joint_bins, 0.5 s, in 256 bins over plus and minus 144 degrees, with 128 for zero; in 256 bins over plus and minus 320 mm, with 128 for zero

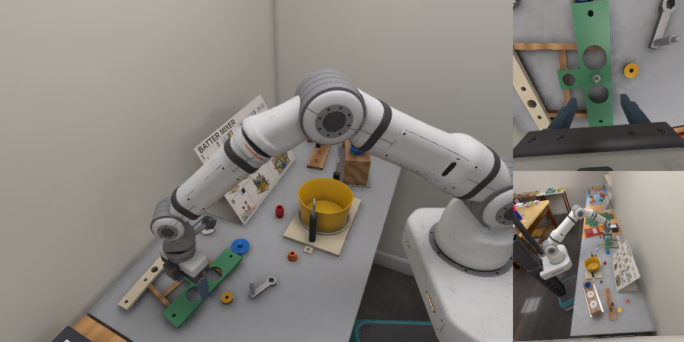R joints -6 53 79 0 48 128, 701 64 62, 0 0 -100, -84 55 0, 76. Torso joints 527. Base. Camera 469 514 741, 9 -80 -60, -100 -7 -7

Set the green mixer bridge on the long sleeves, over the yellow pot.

128 130 128 128 127 128 176 128 128 128 128
